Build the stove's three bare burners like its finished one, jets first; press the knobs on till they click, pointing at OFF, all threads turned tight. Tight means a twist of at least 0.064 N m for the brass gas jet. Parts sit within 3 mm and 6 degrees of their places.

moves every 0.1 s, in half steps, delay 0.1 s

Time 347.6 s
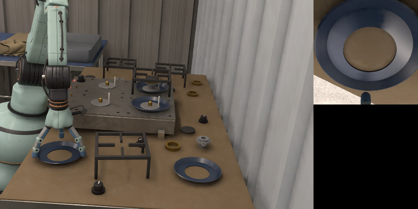C522 R430661529500600500517500401142t500413644i576543644m425543644e413537588

R499518502t500506502i500501500m501500500
Rt500507501i502502499m500501500
R499510502498502499500t500508501i503502498m499501499
Rt500509501
Rt500511502
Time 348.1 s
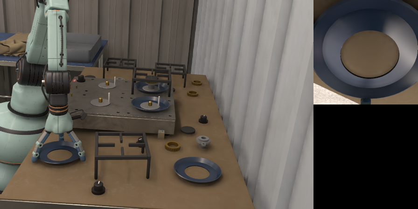C522 R429664529500600501517502401142t500419645i577544643m423545642e414538586

Rt500511504i492496504m508495504
Rt500523507i474485509m527484509
Rt500538506i455474508m545474508
Rt500542505i451472506m550472506
Rt500541504
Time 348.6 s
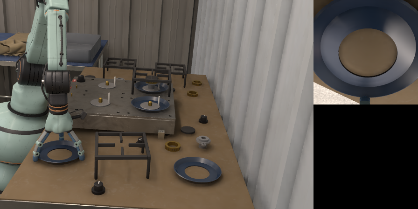C522 R429663529500600502517502401142t500421646i573540644m427540644e414538586

R501512498
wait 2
R501498498
R503480499
R505444503
R513410510498498499500
